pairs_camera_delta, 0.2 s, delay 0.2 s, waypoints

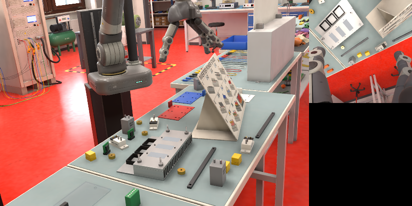R 112 -181 1181, 8 94 33, 91 -21 37, 152, tips 0 -92 176, 30 125 157, 0 89 178, -30 125 157. Base. Camera 606, -8 -94 -34

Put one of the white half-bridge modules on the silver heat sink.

position x=+69 y=+17 z=-13 rotation rx=-1.1 ry=-12.4 rz=-4.5 grip=-30 thumb thumb_x=+0 thumb_y=+17 thumb_z=+0 index index_x=+0 index_y=+0 index_z=+0 middle middle_x=+0 middle_y=-20 middle_z=+0 ring ring_x=+0 ring_y=+0 ring_z=+0 | base forward=+0 left=+0 turn_left=+0.0
